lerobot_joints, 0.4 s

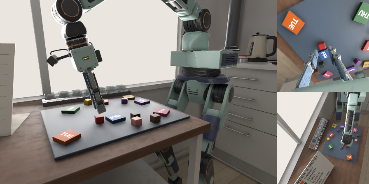R joints 0 64 -3 60 7 70 11, 612 3 72, -24 7 -97, -27 -96 0, 38. Torso joints 370. Base. Camera 868 475 235, -66 -72 -23, -74 68 0
{"j1.pos": -0.3, "j2.pos": 64.2, "j3.pos": -3.4, "j4.pos": 59.9, "j5.pos": 7.0, "j6.pos": 69.9, "j7.pos": 10.8, "grip.pos": 27, "t1.pos": 369.9, "forward.pos": 0.0, "left.pos": 0.0, "turn_left.pos": 0.0}

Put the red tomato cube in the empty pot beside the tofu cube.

{"j1.pos": -0.3, "j2.pos": 65.7, "j3.pos": -3.3, "j4.pos": 59.9, "j5.pos": 7.0, "j6.pos": 68.4, "j7.pos": 10.7, "grip.pos": 27, "t1.pos": 369.9, "forward.pos": -0.1, "left.pos": 0.0, "turn_left.pos": 0.0}
